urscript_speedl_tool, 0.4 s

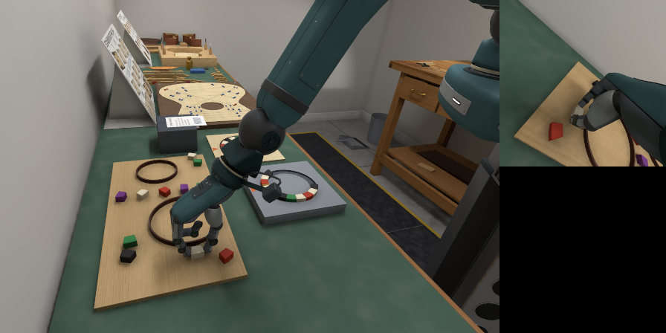R -69 401 382, 2 100 -6, -96 0 -28, 10, tips 15 29 125, 15 65 126, 7 43 74. Base. Camera 429, 3 51 86, 100 -6 0

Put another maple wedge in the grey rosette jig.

speedl(in_tool([-0.001, -0.001, 0.003, -0.01, 0.01, 0.02]), a=5)
rq_move(255)
set_thumb([0.000, 0.014, -0.004])
set_index([0.002, -0.016, -0.004])
set_middle([0.000, 0.000, -0.005])
set_base([0.000, 0.000, 0.000])
